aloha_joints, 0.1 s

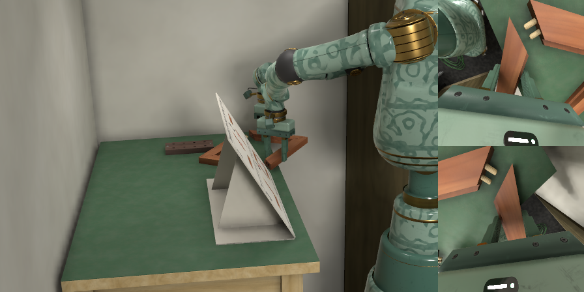R joints 51 21 -50 62 80 -106 -110, 539 -223 19, 0 0 -100, -15 -99 0, 44. L joints 79 -4 -115 61 108 -74 -9, 456 -36 17, 0 0 -100, 99 -17 0, 44. Torso joints 428. Base. Camera -119 1900 765, 35 -88 -33, -93 -35 -5
[1.380, -0.075, -2.003, 1.071, 1.893, -1.292, -0.165, 0.40, 0.888, 0.374, -0.870, 1.082, 1.392, -1.852, -1.928, 0.40, 0.428, 0.000, 0.000, 0.000]

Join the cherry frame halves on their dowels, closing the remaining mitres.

[1.372, -0.062, -1.992, 1.046, 1.897, -1.286, -0.190, 0.31, 0.912, 0.339, -0.872, 1.017, 1.376, -1.833, -1.938, 0.31, 0.428, 0.000, 0.000, 0.000]
